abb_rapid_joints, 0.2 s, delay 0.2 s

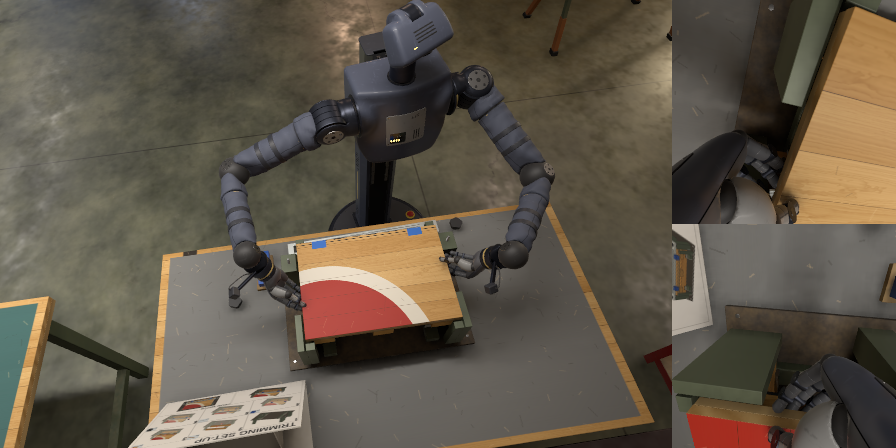R joints -11 69 15 98 95 -71 133, 498 -441 188, 66 69 -29, -20 -22 -96, 16, tips 14 34 123, 21 62 125, 3 69 128, -13 71 123, -28 76 109. L joints 65 22 -64 75 99 -96 98, 490 0 190, -66 -69 -30, -19 -23 95, 19, tips 15 -38 123, 23 -71 127, 4 -72 127, -12 -58 122, -28 -59 109. Torso joints 716. Base. Camera 935 -406 1339, -50 10 -86, 27 96 -5
T_ROB_R: MoveAbsJ [-10.7,68.6,15.3,98.3,94.9,-70.7,132.8], vmax, fine, tool0;
T_ROB_R: g_MoveTo 15.9;
T_ROB_R: Set_thumb [14.2,34.4,122.9];
T_ROB_R: Set_index [20.6,61.8,125.4];
T_ROB_R: Set_middle [3.2,68.6,127.6];
T_ROB_R: Set_ring [-12.7,70.6,122.8];
T_ROB_R: Set_little [-27.9,75.5,109.5];
T_ROB_L: MoveAbsJ [65.2,21.9,-64.0,75.3,99.2,-96.1,97.8], vmax, fine, tool0;
T_ROB_L: g_MoveTo 19.3;
T_ROB_L: Set_thumb [14.8,-37.6,122.7];
T_ROB_L: Set_index [22.7,-71.4,127.5];
T_ROB_L: Set_middle [4.0,-72.4,126.9];
T_ROB_L: Set_ring [-12.4,-58.2,122.0];
T_ROB_L: Set_little [-27.6,-59.4,109.4];
Set_torso [715.6];
Set_base [0.0,0.0,0.0];

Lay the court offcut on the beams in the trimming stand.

T_ROB_R: MoveAbsJ [-11.0,67.5,14.6,98.1,94.8,-69.9,131.7], vmax, fine, tool0;
T_ROB_R: g_MoveTo 1.2;
T_ROB_R: Set_thumb [18.7,61.7,110.2];
T_ROB_R: Set_index [20.1,42.7,118.1];
T_ROB_R: Set_middle [4.3,51.0,120.6];
T_ROB_R: Set_ring [-12.0,63.1,120.7];
T_ROB_R: Set_little [-27.8,74.0,109.5];
T_ROB_L: MoveAbsJ [63.8,22.1,-64.1,75.6,98.4,-94.5,96.7], vmax, fine, tool0;
T_ROB_L: g_MoveTo 4.0;
T_ROB_L: Set_thumb [18.7,-62.8,110.8];
T_ROB_L: Set_index [20.1,-41.7,118.2];
T_ROB_L: Set_middle [4.8,-56.6,121.5];
T_ROB_L: Set_ring [-12.2,-57.4,121.9];
T_ROB_L: Set_little [-27.8,-60.0,109.4];
Set_torso [716.6];
